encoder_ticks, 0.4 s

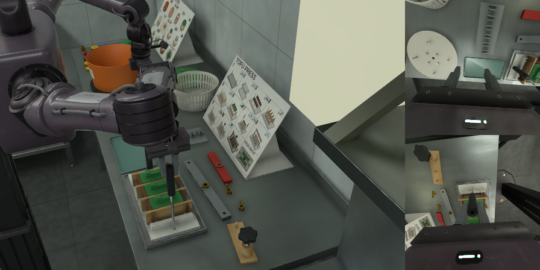R joints 118 55 -120 135 -74 6 77, 344 -200 251, 0 0 -100, -100 1 0, 21. L joints 118 68 -126 116 -76 4 -44, 410 319 232, 0 0 -100, -1 -100 0, 56. Torso joints 882. Base. Camera 124 -1076 1008, 28 77 -58, 94 -35 -2
3388,2668,680,3581,1207,2114,2929,21,3390,2818,610,3373,1184,2098,1544,56,882,0,0,2048

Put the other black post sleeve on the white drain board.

3375,2662,677,3579,1215,2101,2933,10,3390,2818,610,3373,1184,2098,1544,56,882,0,0,2048
